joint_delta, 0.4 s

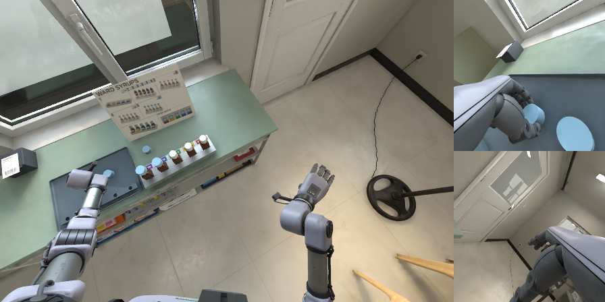R joints -26 7 135 139 58 -140, 390 -304 244, 37 -38 -85, 75 -42 52, 96, tips 15 -12 123, 26 105 124, 5 106 125, -16 106 122, -40 102 103. L joints 5 35 43 -2 -44 84, 326 713 30, 0 0 -100, -10 -100 0, 35, tips 15 -22 124, 23 -72 125, 5 -72 125, -11 -40 63, -27 -38 57. Torso joints 609. Base. Camera 216 6 916, 36 4 -93, 10 -99 0

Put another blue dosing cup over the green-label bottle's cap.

R500499500500499500500t500500500i500500500r500500500 L488507525511485499485t500487497i499507499m500508498r500499496l500500497 B500500500
